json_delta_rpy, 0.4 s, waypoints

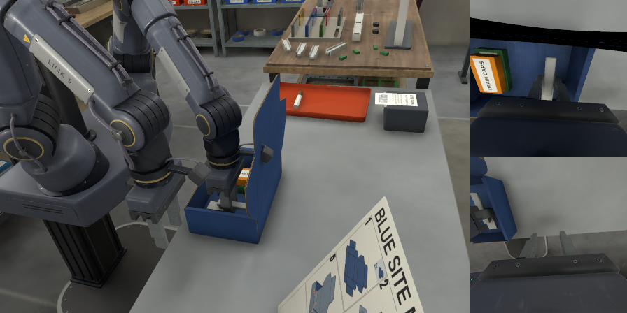R 391 -293 143, 0 0 -100, 0 -100 0, 44. L 438 -115 51, 0 0 -100, -1 -100 0, 25. Base. Camera 689 -698 618, -30 77 -57, 95 30 -9

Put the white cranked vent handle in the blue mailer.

{"right": {"position": {"x": -0.1, "y": -0.3, "z": 0.0}, "rotation": {"roll": -0.1, "pitch": 0.0, "yaw": 0.0}}, "left": {"position": {"x": -0.4, "y": 0.8, "z": -31.0}, "rotation": {"roll": -0.1, "pitch": -0.1, "yaw": 0.0}, "grip": 0.18}, "base": {"forward": -0.1, "left": -0.1, "turn_left": 0.0}}
